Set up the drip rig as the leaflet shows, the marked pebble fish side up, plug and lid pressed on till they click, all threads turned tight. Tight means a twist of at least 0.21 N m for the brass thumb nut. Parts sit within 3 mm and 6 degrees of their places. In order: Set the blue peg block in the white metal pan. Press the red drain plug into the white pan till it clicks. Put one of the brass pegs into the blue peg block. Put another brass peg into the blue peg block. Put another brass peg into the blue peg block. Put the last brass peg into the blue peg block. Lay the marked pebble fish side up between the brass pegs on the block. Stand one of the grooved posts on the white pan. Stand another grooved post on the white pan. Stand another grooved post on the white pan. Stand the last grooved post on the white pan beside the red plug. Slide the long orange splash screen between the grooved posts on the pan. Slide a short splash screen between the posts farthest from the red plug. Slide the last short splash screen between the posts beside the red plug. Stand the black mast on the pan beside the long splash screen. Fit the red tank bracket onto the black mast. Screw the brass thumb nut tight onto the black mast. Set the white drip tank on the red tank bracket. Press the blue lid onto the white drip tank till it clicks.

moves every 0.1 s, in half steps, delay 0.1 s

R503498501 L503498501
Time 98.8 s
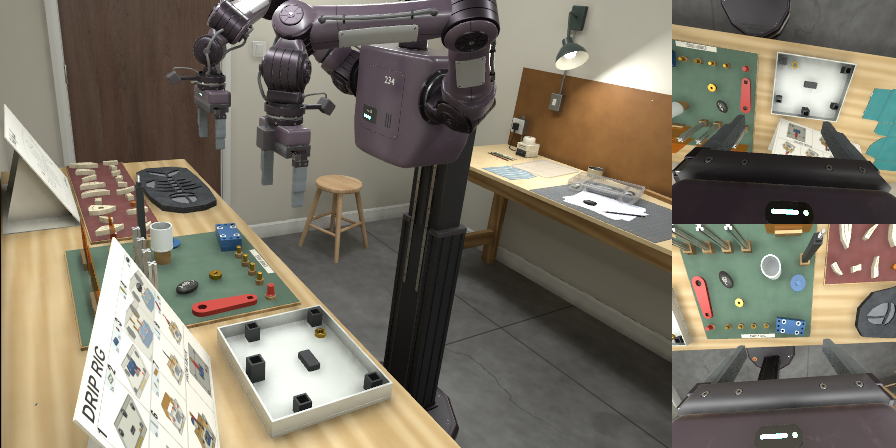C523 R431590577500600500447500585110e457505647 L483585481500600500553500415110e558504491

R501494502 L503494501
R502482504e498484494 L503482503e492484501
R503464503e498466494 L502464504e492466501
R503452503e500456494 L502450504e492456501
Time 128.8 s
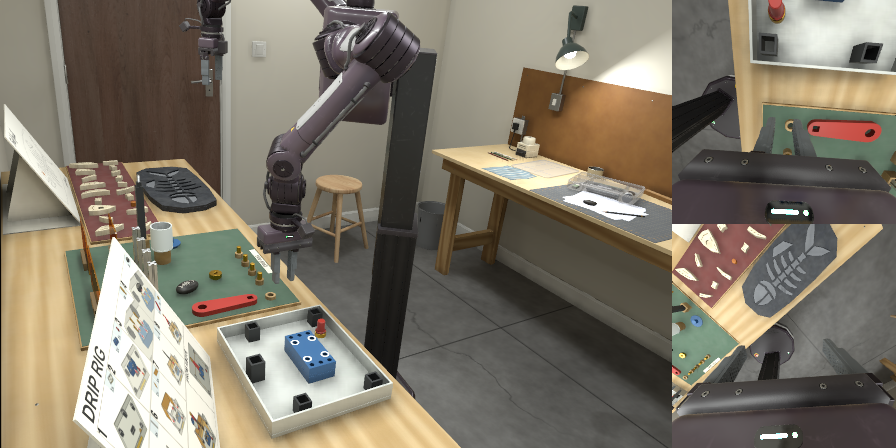C523 R410569678500600500511500599110e474485717 L480648519500600500412500452024e519522491

L448504572
L461512556
L477516533
L492516516
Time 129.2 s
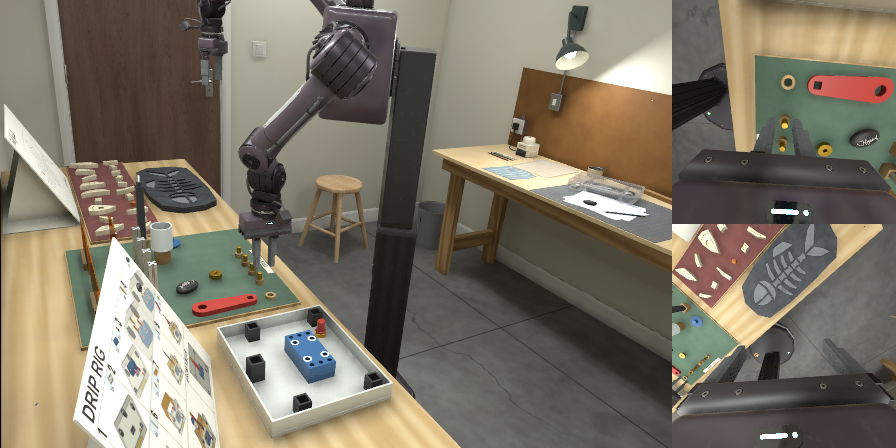C523 R410569678500600500511500599110e474484717 L469649534499600500412499452024e503529490

L500510506
hold
hold
hold
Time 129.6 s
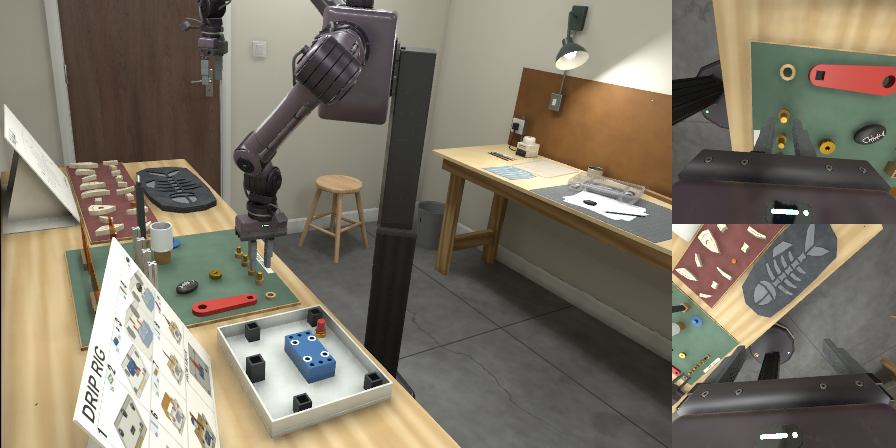C523 R410569678500600500511500599110e474484717 L468651535499600500412499452024e502530490

L503516501
L503532501
L503532501
L501524502
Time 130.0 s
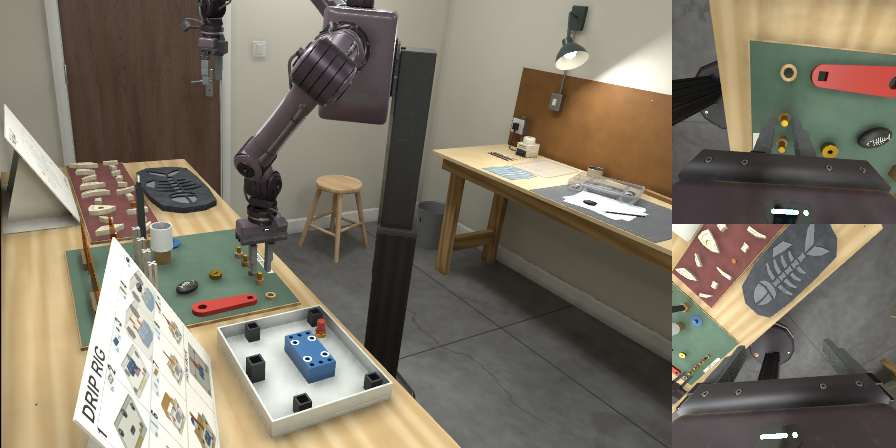C523 R410569678500600500511500599110e474484717 L468656535500600500412500452024e497532490

L503512501
hold
hold
L503498501500500500476
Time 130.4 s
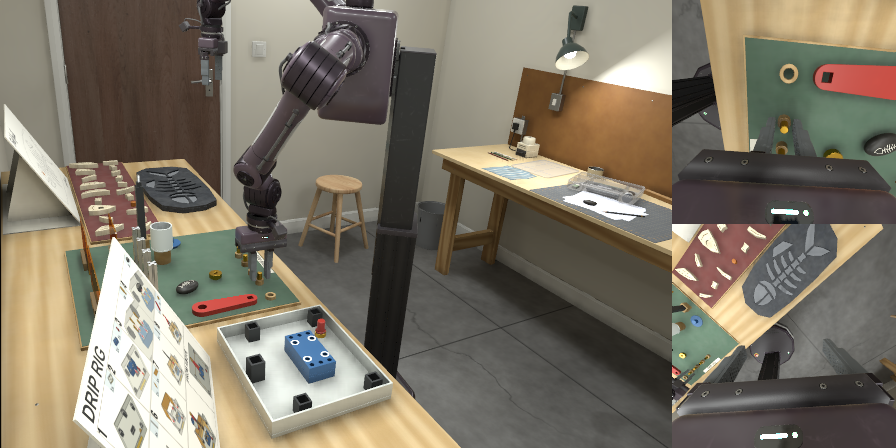C523 R410569678500600500511500599110e474484717 L468658535499600500412499452024e496533490

hold
hold
hold
hold
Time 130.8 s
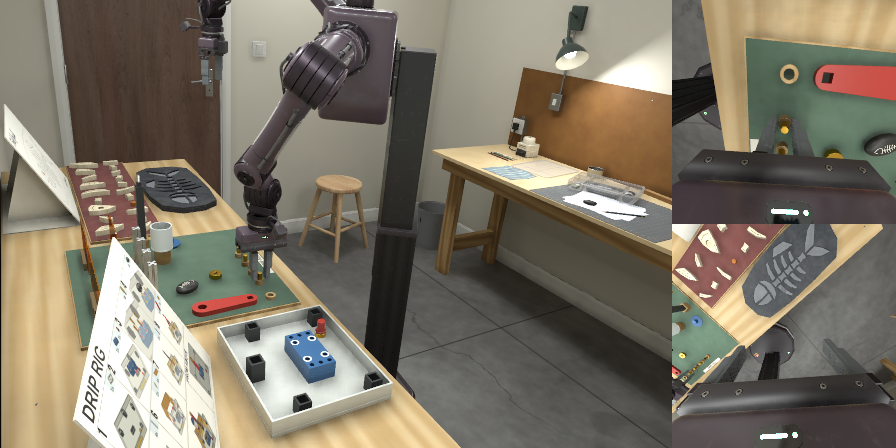C523 R410569678500600500511500599110e474484717 L468658534499600500412499452011e496533490

hold
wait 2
L503480501
L505462496
L515456479
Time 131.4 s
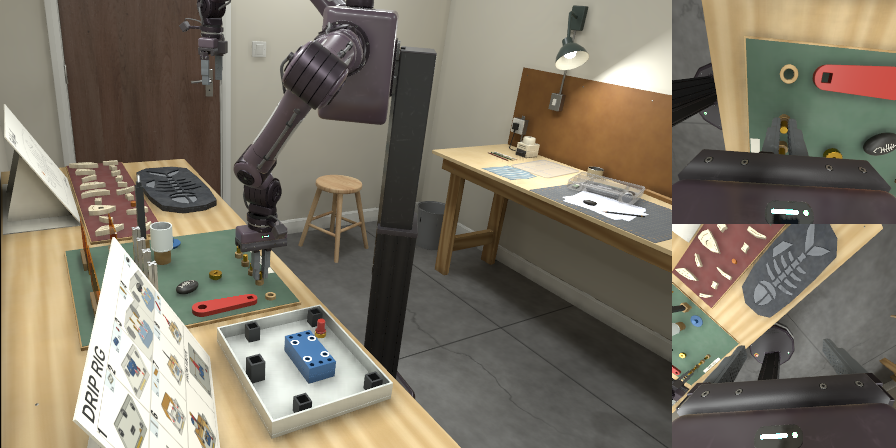C523 R410569678500600500511500599110e474484717 L468656534500600500412500452010e500531490

L526460459
L537470434
L547482415e589464510
L551486405
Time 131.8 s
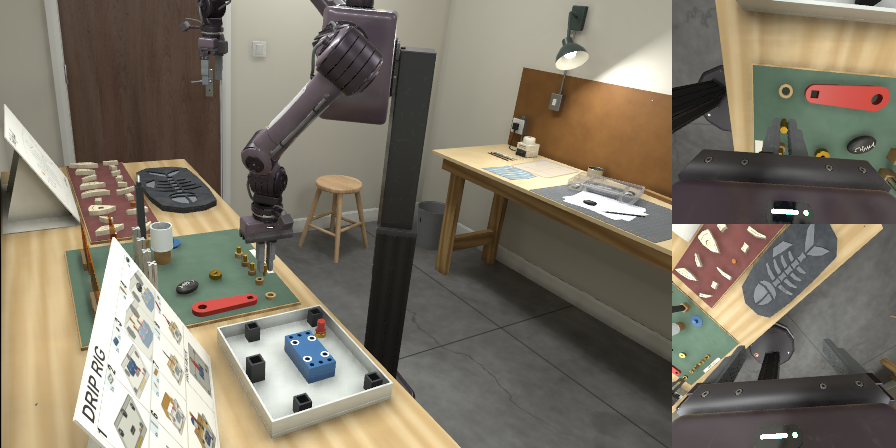C523 R410569678500600500511500599110e474485717 L475648523500600500412500452010e518522491

L552488407
L552488407
L551488405500498500500e545472518
L551488405e537478517
